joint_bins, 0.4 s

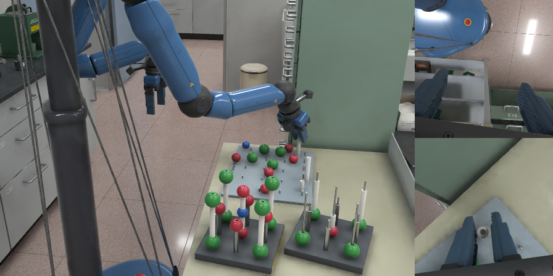R joints -13 20 72 10 -61 161, 645 -48 81, 46 26 -85, 50 -87 0, 23. L joints 0 -39 144 0 -105 -33, 196 216 148, 0 0 -100, 54 84 0, 94. Torso joints 785. Base. Camera -114 -1432 761, 27 87 -41, 96 -29 0

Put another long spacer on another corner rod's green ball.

128 127 129 128 128 128 24 128 128 128 128 128 128 255 128 128 128 128
